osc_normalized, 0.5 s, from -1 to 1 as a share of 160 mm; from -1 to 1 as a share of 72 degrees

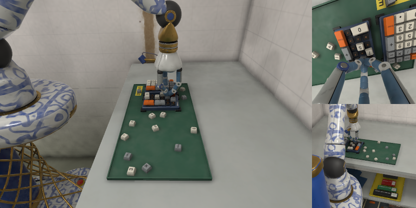R 572 79 53, -1 -1 -100, 70 71 -1, 0, tips 0 -6 146, 6 4 146, -5 4 146. Base. Camera 554 -497 372, -4 84 -54, 100 3 -3

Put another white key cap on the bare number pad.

[-0.203, -0.228, 0.048, -0.001, -0.002, -0.160, 0.48, 0.000, -0.175, 0.027, 0.169, 0.094, 0.045, -0.170, 0.102, 0.047, 0.000, 0.000, 0.000]
